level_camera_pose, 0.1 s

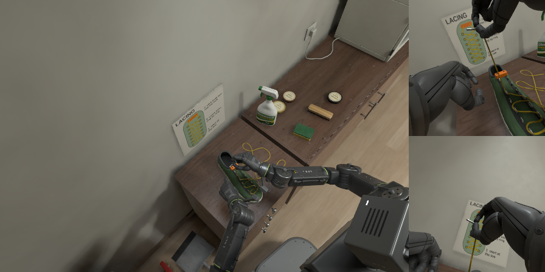R 8 1028 459, -85 49 18, -34 -79 51, 0, tips 15 32 91, 16 44 92, 5 37 57, -8 34 51, -18 33 46. L 3 1136 400, 12 87 48, 65 29 -70, 5, tips 15 -27 91, 15 -52 92, 6 -36 62, -8 -33 56, -18 -33 50. Base. Camera 1295, -9 86 50, 99 10 0
R502757365415549518466421551000t500500500i500500500m500500500r500500500l500500500 L501784350512587548565529430005t500500500i500500500m500500500r500500500l500500500 B500500500

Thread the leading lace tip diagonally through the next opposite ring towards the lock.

R501738365411541518470415543000t501503499i500497498 Lm500500499l501501501
